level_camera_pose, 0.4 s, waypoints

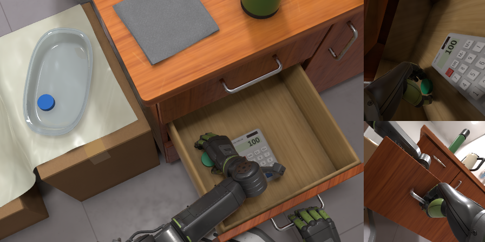R 270 1084 95, -29 76 58, -35 -65 68, 0, tips 14 48 122, 21 52 125, 4 48 124, -13 47 121, -28 58 109. L 76 1158 266, -33 94 -7, 20 0 -98, 54, tips 14 -12 124, 21 -82 125, 4 -81 125, -12 -81 122, -28 -83 109. Camera 1485, -1 95 31, 100 1 0
R568771274471576558465435568000t500500500i500500500m500500500r500500500l500500500 L519789316467594493520500402054t500500500i500500500m500500500r500500500l500500500

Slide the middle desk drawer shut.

R568771274472577557466436569000t505526486i498481491m501494497r501498499l500497500 L520773316467594494519500402057t501502500i500499500m500499500r500497500l500498500
